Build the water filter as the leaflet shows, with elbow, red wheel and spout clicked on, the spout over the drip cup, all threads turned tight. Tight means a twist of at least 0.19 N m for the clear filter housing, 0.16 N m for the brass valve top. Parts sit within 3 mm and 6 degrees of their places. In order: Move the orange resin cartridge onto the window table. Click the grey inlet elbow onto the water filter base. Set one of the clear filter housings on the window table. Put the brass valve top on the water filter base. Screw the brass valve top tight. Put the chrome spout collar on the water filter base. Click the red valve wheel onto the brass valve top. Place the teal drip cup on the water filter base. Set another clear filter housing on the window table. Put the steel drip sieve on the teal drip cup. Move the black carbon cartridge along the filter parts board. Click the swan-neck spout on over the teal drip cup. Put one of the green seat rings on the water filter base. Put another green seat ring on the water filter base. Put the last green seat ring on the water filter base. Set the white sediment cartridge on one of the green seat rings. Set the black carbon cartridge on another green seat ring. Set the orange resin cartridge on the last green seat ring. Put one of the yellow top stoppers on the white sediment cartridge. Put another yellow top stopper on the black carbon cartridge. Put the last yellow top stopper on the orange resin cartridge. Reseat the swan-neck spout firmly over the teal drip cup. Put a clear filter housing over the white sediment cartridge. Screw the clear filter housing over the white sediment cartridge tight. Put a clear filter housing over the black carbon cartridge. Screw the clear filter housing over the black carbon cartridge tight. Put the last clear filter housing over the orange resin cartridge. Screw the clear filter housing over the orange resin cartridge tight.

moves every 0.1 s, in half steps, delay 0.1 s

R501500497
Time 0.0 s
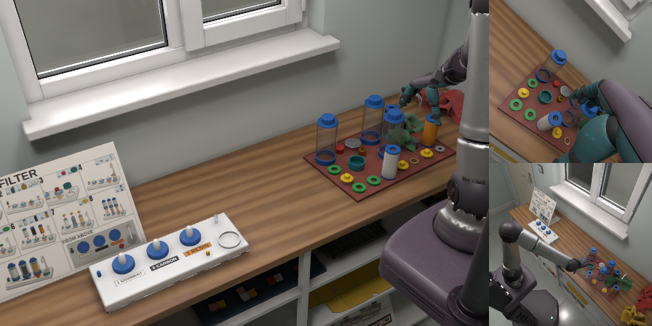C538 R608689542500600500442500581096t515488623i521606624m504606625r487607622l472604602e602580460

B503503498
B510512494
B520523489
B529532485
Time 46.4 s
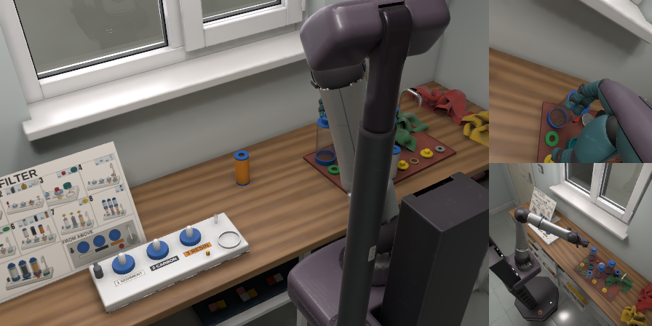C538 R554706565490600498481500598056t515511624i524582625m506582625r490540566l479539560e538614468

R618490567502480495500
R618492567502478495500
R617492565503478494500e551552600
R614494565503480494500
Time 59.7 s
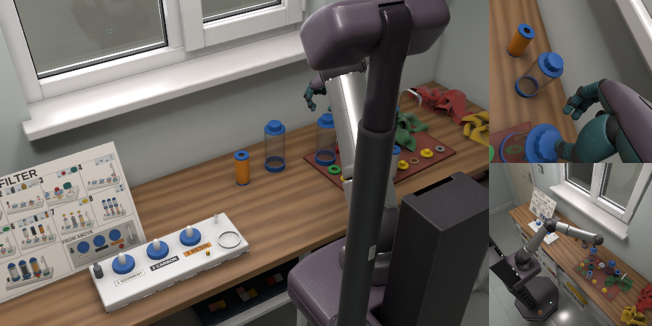C538 R554713594503599510403500525036t515522624i524573625m506573625r490540566l478539560e550636507

R616516511507454501500e587568552
R608538508505458502500
R596564508505462502500
R579588506504468500500
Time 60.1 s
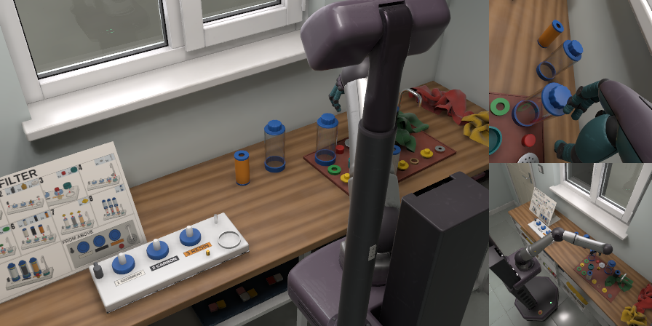C538 R573716597500599514400500498037t515521624i524574625m506573626r490540566l478539560e564647516

R562602504504474500500
R545602502503482501500
R531594501503488501500
R519576501502492499500
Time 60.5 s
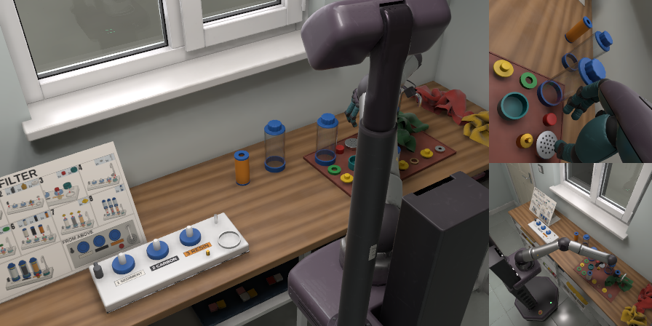C538 R585732598497599516402500481037t515521624i524574625m506573626r490540566l478539560e574662523

R511556499
R505536497
R503518498
hold
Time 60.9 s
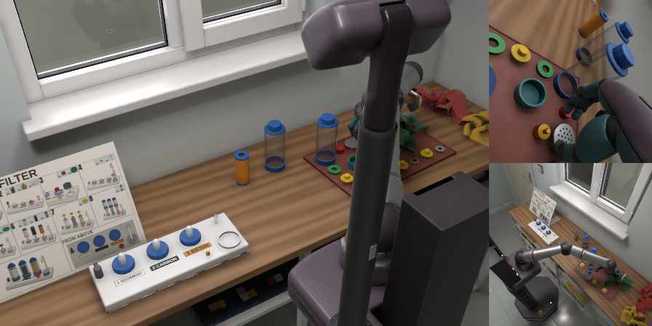C538 R588744599496599517403500477037t515521624i524574625m506573626r490540566l478539560e577669525

hold
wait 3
R498496497
R497496495
hold
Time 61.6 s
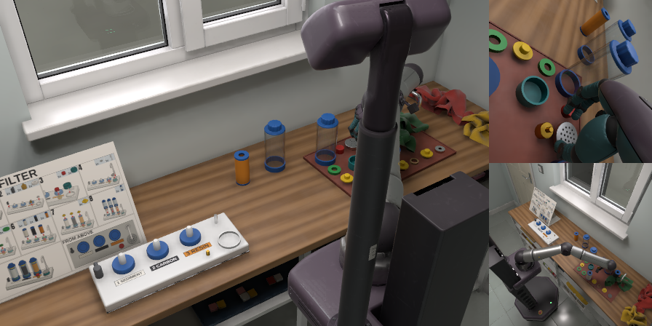C538 R588745599497599517403500478037t515521624i524574625m506573626r490540566l478539560e577669525

hold
hold
R496510497501498502500e496514505
R495524498
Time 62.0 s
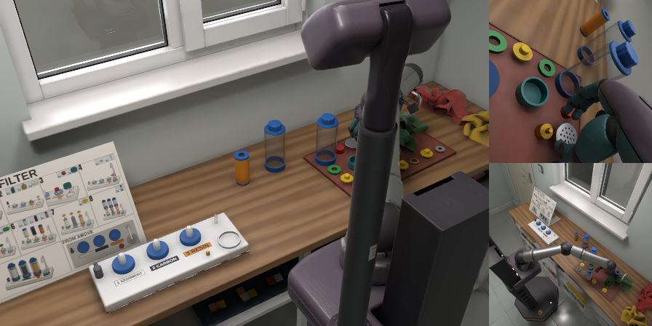C538 R588745599496599517403500477037t515521624i524574625m506573626r490540566l478539560e577669525

R495542498
R497552499
R499554498
R501550497
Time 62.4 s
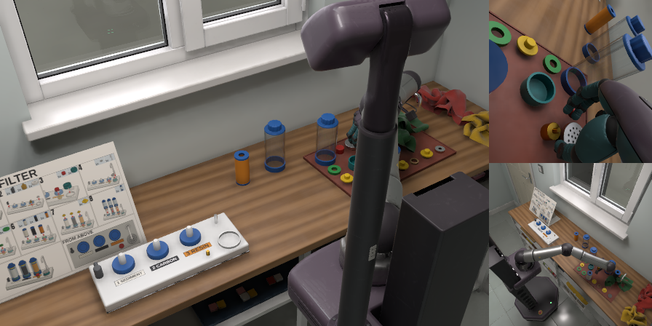C538 R587752599496598517403500477037t515521624i524574625m506573626r490540566l478539560e577673526

R501540497
R500530496
hold
R499508498
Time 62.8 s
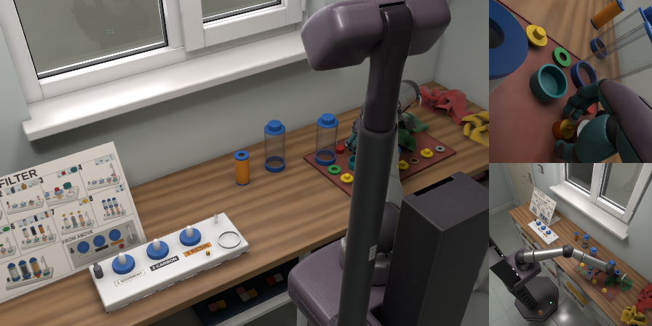C538 R587759599496598517403500477037t515521624i524574625m506573626r490540566l478539560e578677527

R499500498
hold
hold
Rt500505500i500495500m500495500
hold
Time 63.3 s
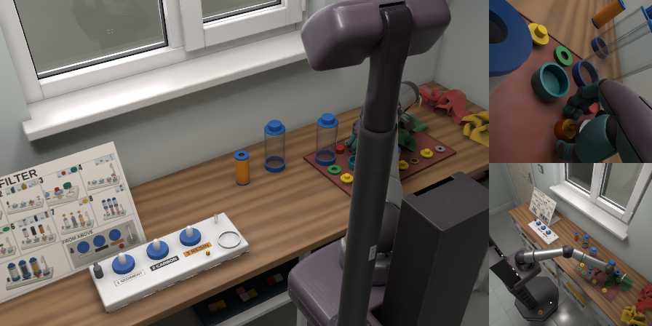C538 R587760599496598517403500477037t515521624i524574625m506573626r490540566l478539560e578678527

Ri500495500m500494500
Rt500504500i500495500m500494500
Ri500495500m500494500
Rt500504500i500495500m500494500
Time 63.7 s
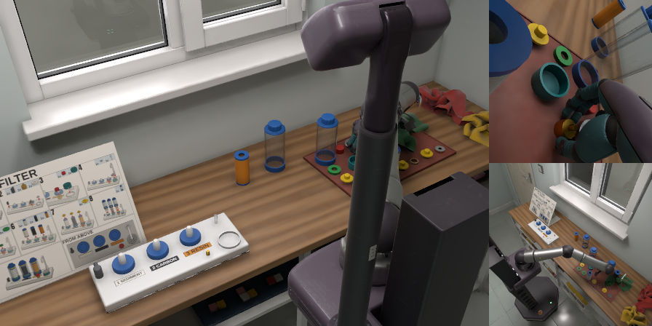C538 R587760599496598517403500477025t515526624i524567625m506566626r490540566l478539560e578678527

Rt500499500i500495500m500497500
Ri500495500m500500499
Ri500497500m500500499
Rt500507499i500499500m500497499
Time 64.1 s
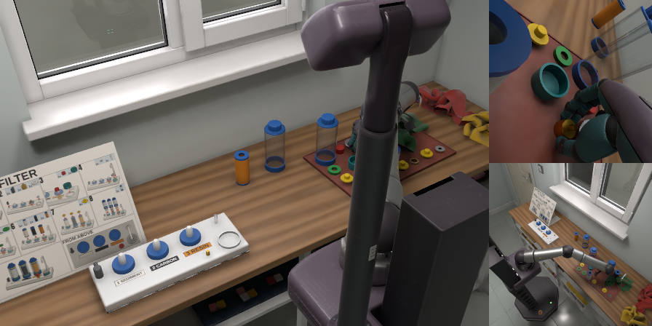C538 R587760599496598517403500477022t515525625i524562626m506563626r490540566l478539560e578678527

Rt501512498i499498499m500494499r500500497l501500497
Rt500508499i499500499m500496499
Ri499498499m500496499r500500497
Rt500507498i500497499m500495498r500500497l500500498
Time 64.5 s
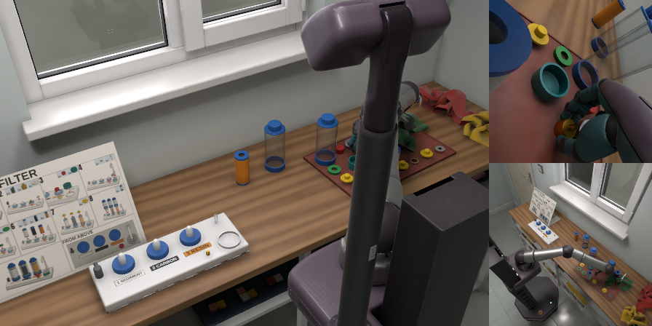C538 R587760599496598517403500477020t516528624i524562626m506563626r490540564l479539557e578678527

Rt500509498i500496499r500500497l500500498
Rl500500498
Rm500494498r500500497l501501498
Rl501501498
Rr500501497l500501498
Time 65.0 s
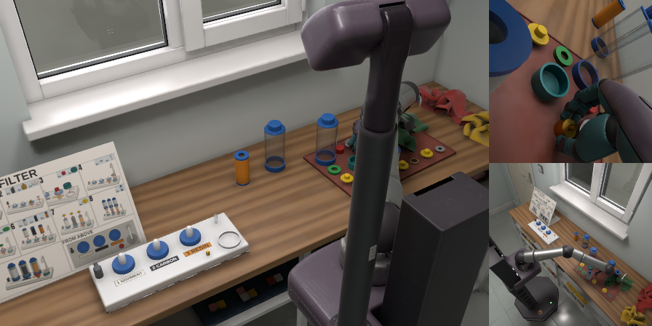C538 R587760599496598517403500477019t516528624i524562625m507562626r490540559l479540554e578678527

R498488497t500510498l500501498
R498470497
R494440494r499501499l500501499
R491412491t500510497i499496499m499493497
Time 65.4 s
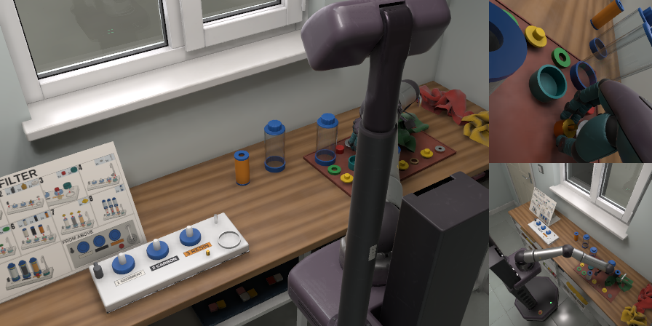C538 R587757599496598517403500477019t516528625i524562625m507563626r490541557l479541552e578677527

R484390484t500511497e475424484
R478378478r500501499e467416477
R469374469l500500499e459408472
R460376461500498500500r500501499e454404464
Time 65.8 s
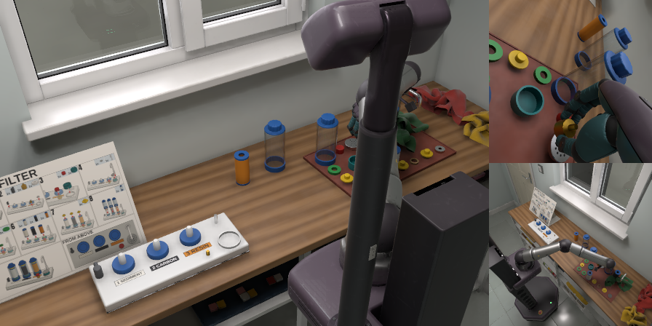C538 R585739596496598517403500477019t516528624i524562625m506562626r490542556l478542551e574664524

R446392448
R432414435
R419440424498498501500
R409466416498496501500
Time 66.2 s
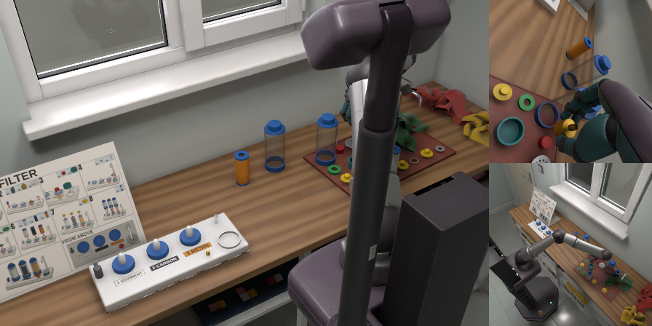C538 R573721586496598517403500476019t516528624i524562625m506562626r490543556l478542551e562643513

R404488410e431426433
R400504407e432434432
R402512406500496500500
R402516406
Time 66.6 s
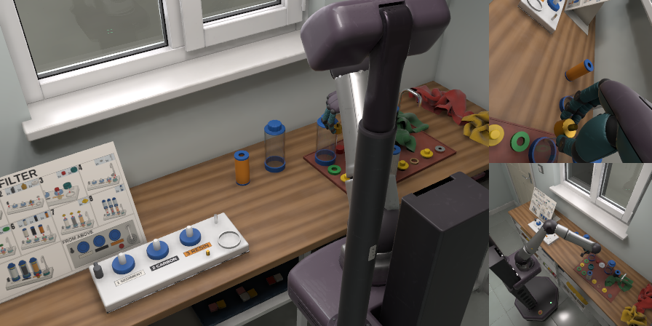C538 R558720572495598517403499474019t516528624i524562625m506562626r490543556l478542551e553633504

R402518406500496500500
R402518406
R403518408498496501500e466462434
R403518408e468468435
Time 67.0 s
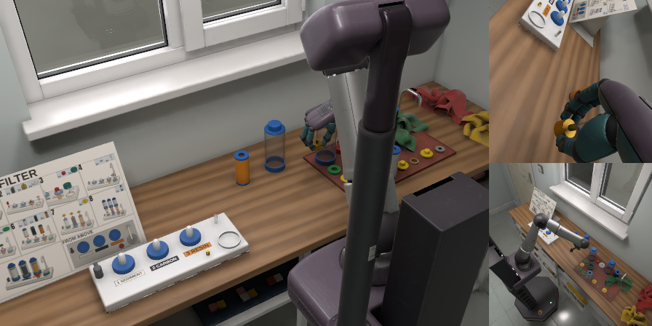C538 R542723556495598517404500472019t516528624i524562625m506562626r490543556l478542551e546623492

R403520408498496501500
R403520408
R403518408500496500500
R403518408
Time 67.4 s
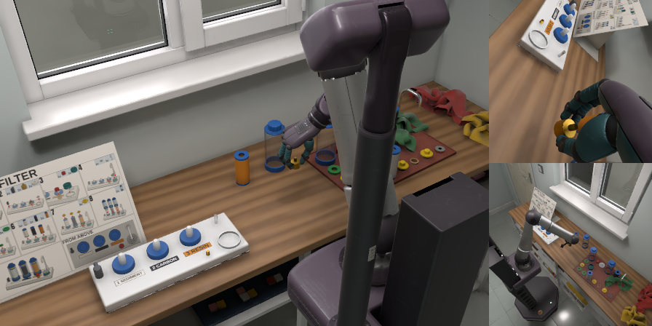C538 R525727541494598516404499471019t516528624i524562625m506562626r490543556l478542551e542618481

R403518408
R404518410500498500500
R405518409500496500500e486488458
R404518410
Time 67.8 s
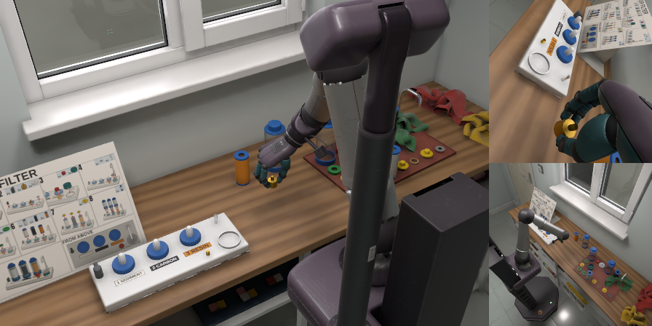C538 R508730525495598517405500469019t516528624i524562625m506562626r490543556l478542551e541614471

R403520408498496501500
R404520407
R404518407
R404518407500498500500
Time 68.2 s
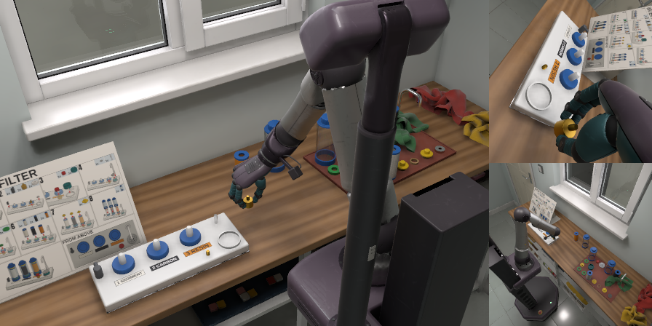C538 R491734509494599516406500467019t516528624i524562625m506562626r490543556l478542551e538613465

R406518410500496500500
R411522415
R421524425t499511497m500492496e463512491
R435530438501498502500
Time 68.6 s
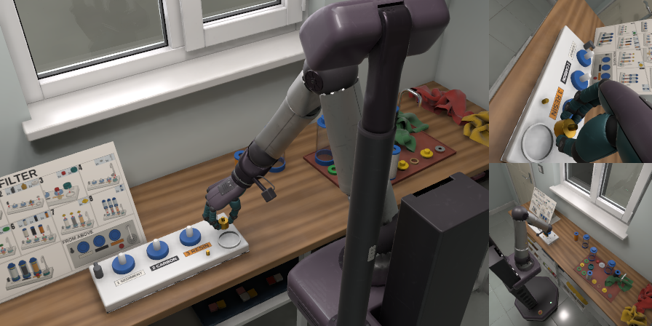C538 R474738494495599516406500466019t516528624i524562625m506562626r490543556l478542551e534613462

R453532453
R470530466
R484522479
hold
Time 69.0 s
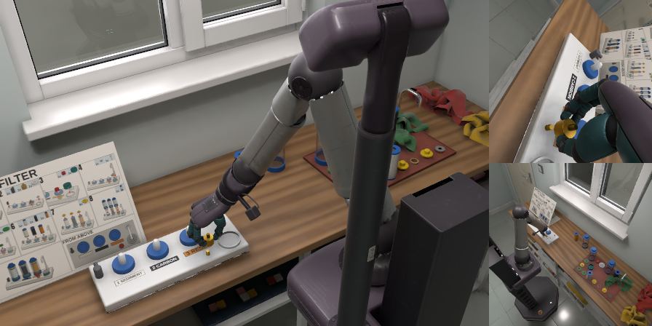C538 R466744486494599516406500465019t515528624i524562625m506562625r490543556l478542551e527616463

hold
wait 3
R503498501
R504498503
hold
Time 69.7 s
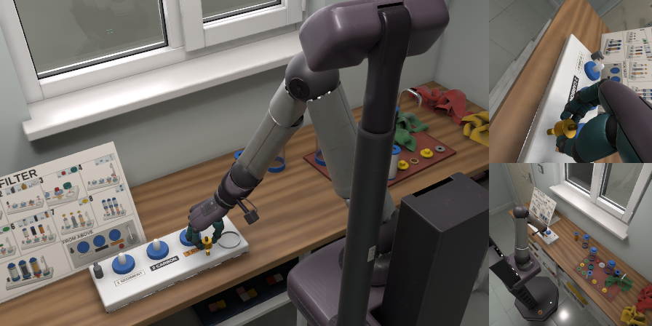C538 R465745485494599516406500465019t515528624i524562625m506562625r490543556l478542551e526616463

hold
hold
R502508499498500501500
R502520499
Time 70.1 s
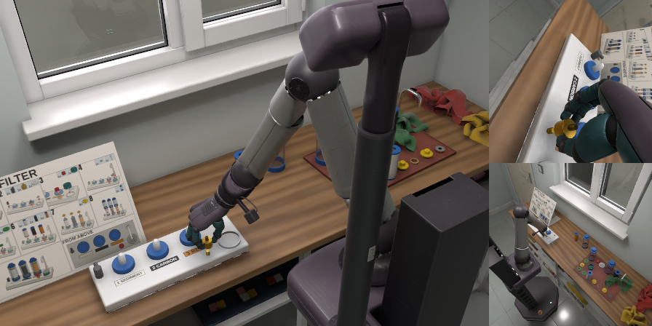C538 R465745486494599516406500465019t515528624i524562625m506562625r490543556l478542551e526616463

R502528499
R502532499498500501500
R502528499
R503524498
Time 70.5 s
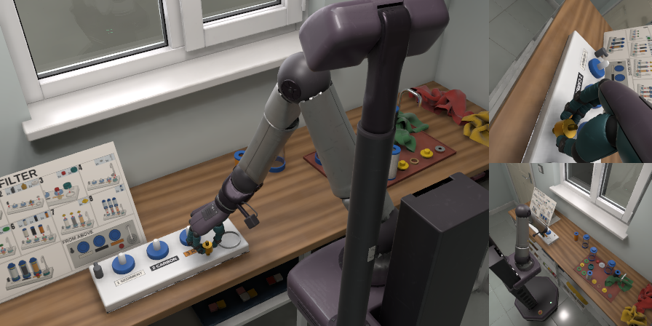C538 R465750486494599515406499465019t515528624i524562625m506562625r490543556l478542551e523619466

R503514498
hold
hold
R504500500
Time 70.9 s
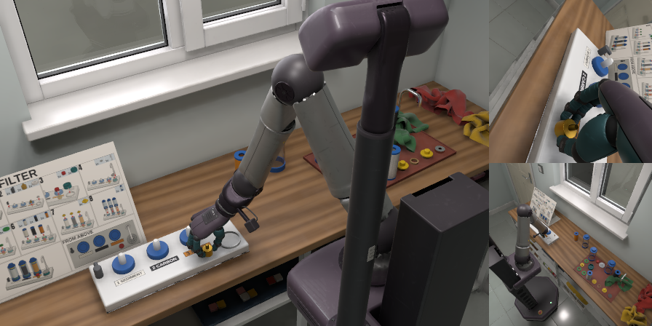C538 R465752486493599514406499465019t515528624i524562625m506563625r490543556l478542551e520621468

hold
Rt501511498
R503498498500510500500t502516496i499493498m500489496
R502498499500528500500t502519494i499492497m499488495
R502498499500552500500e484494451
R502498499500570500500
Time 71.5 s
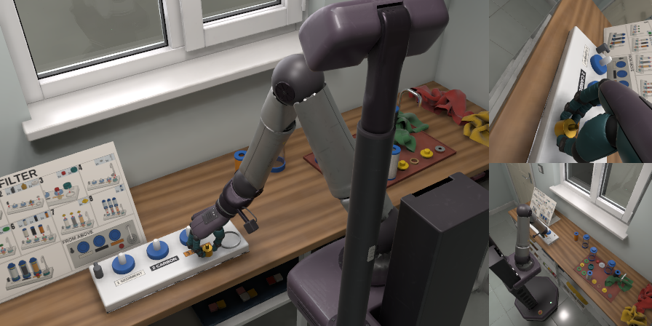C538 R465752486495599515404499474018t515529624i524561625m506563625r490543556l478542551e520620465

R502498499502576499500e464498399
R502498499502570499500e462506391
R502498499502554499500e465510400
hold
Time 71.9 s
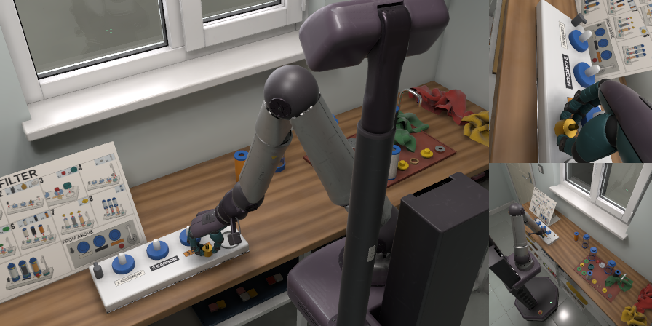C538 R465752486501599515401499511018t515529624i524561625m505563625r490543556l478542551e515620453

R504496500501514502500
hold
R504498500500502500500
hold
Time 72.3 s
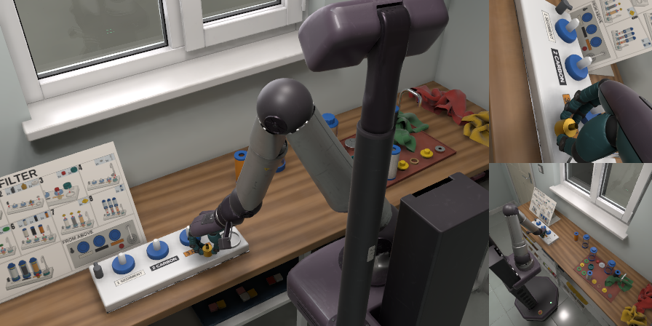C538 R465752486502599515403498525018t515530624i524562625m505563625r490543556l478542551e513621445

hold
R502496499t501515496i498493498m500489496
Rt500506498i499497499m500495498e498502488
R503494498t500499500i500501500m500501500
R504494500500496500500t500497500i501503500m500503500
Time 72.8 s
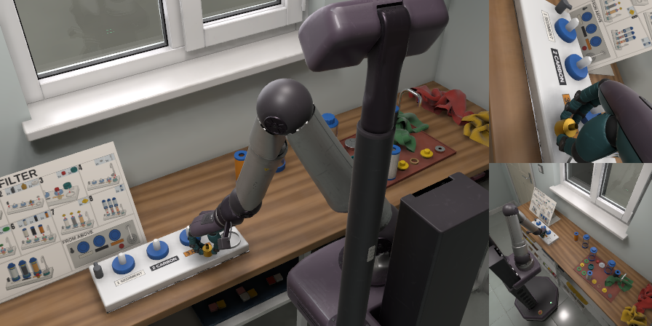C538 R465752486503599515403499525018t515529624i524562625m505563625r490543556l478542551e513621445

R504494500496478497500t500496500i500504500m500504500
R503492501493456495500t500488500i500512500m500512499r500500503l500499503
R500492500491444491500t500491500i499512500m501513499r500499504e540488597
R499494503490444487500i500508500m501508500r500498507l501498506e536494590
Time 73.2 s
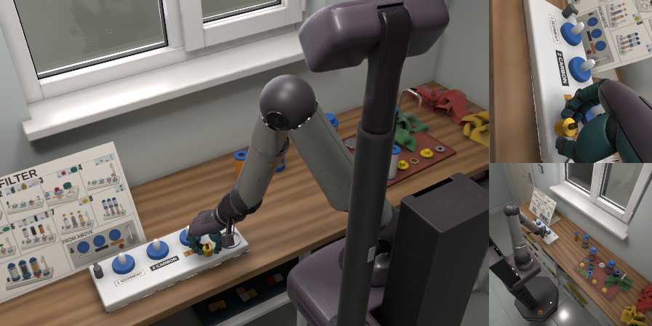C538 R465751486503599514400501510035t515521624i524571625m505572625r490542557l478541552e517619454

R500496500489448485500m501502500l501499503
R499496503489450485500m500498500r500500504
R501498502488452484500r500500502l500500502
R503500501492444482500m500499500r500500502l500500503
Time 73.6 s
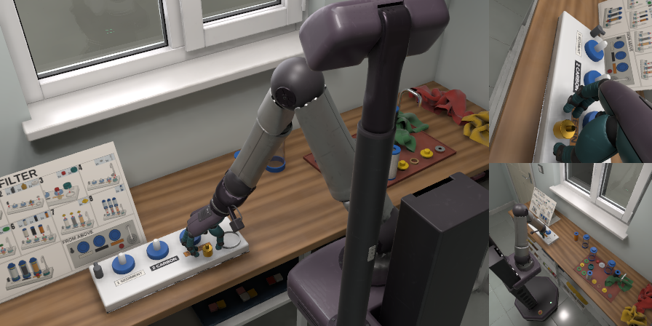C538 R465751486507599509403509478044t515517624i524576625m506576625r490541563l479540556e519620463

R506500499495418482500r500500502l500500502
R508500498498392485500r500500502l500500502
R509500500499374489500
R509500500499368494500r500499501
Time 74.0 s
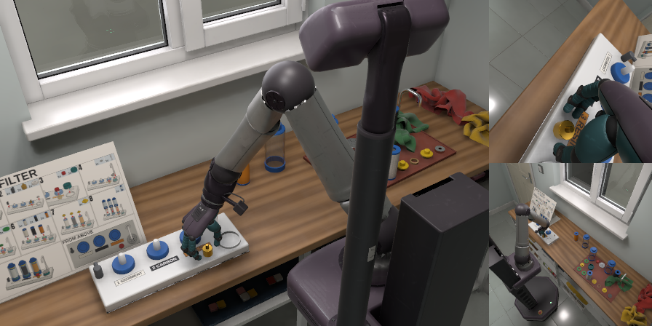C538 R465751485512599511421516441043t515517624i524576625m506576625r490541565l478540559e515623465

R509498500499368498500e464534518
R509498500500368500500l501500500e464532509
R509498500500366500500e464528502
R507498501500372500500e467524498
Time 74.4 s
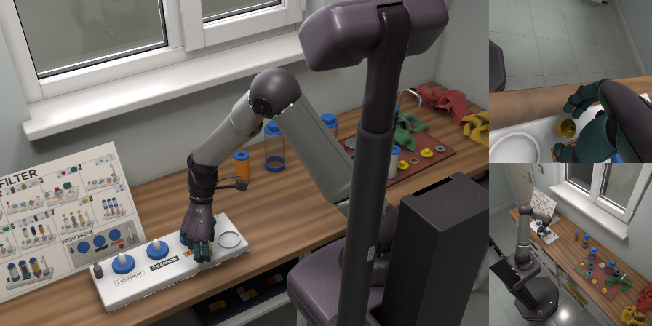C538 R466751486501598518495518402043t515517624i524576625m506576625r490540566l479539559e508630468

R504498500499392498500
R503500501499420498500
R502500499500454500500
hold
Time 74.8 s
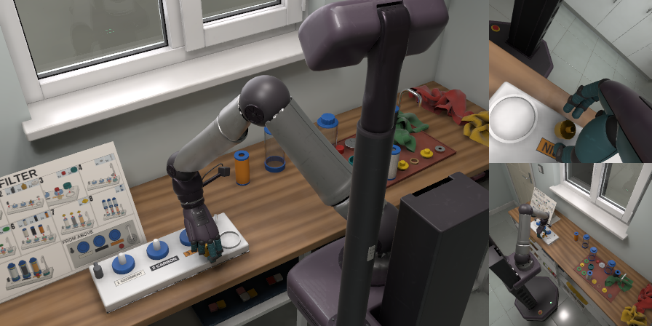C538 R466751486492598515549517415043t515517624i524576625m506576625r490540567l479539559e505632468

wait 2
R502498499
hold
Rt500505500i500495500m500496500
hold
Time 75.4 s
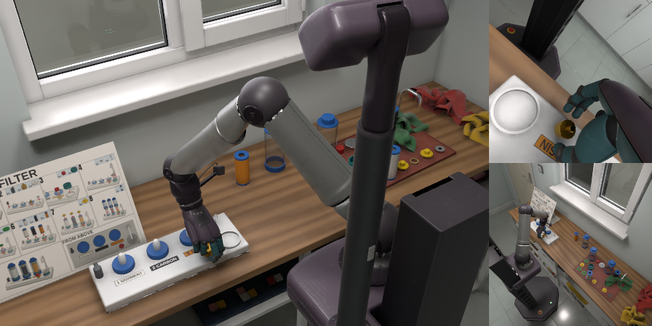C538 R466751486490598514557517419043t515517624i524576625m506576625r490540567l479539559e504632468

R502500499i500495500m500495500
R503502498t500504500i500495500m500496500
Ri500495500m500496500
R503502498t500503500i500495500m500496500
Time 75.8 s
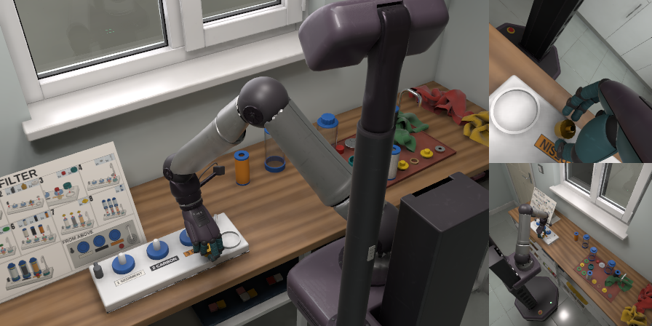C538 R466751486490598514556517419033t515522624i524570625m506570625r490540567l479539559e504632468

R502502499t500504500i500495500m500496500
R502504499i500495500m500496500
R502502499500508500500t500501500i500495500m500496500
R502500499500534500500t499499500i500495500m500496500
